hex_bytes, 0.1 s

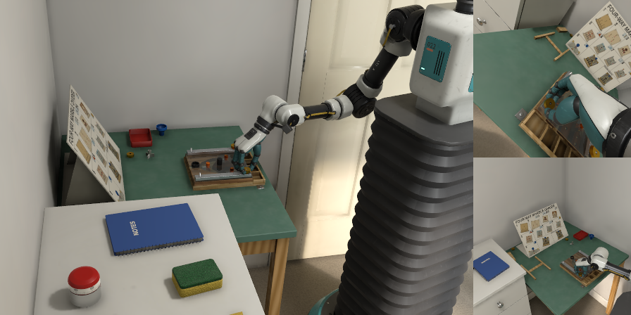R 89 916 1562, 1 100 -1, -87 0 -49, 17, tips 14 31 124, 24 63 125, 5 63 125, -10 40 59, -21 40 53. Base. Camera 978, 3 49 87, 100 -6 0

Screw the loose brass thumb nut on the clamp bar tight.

7FA7FD7FF8137FEA78F8B7F47E580D7FE80E80080280E800800800800800800800800800800
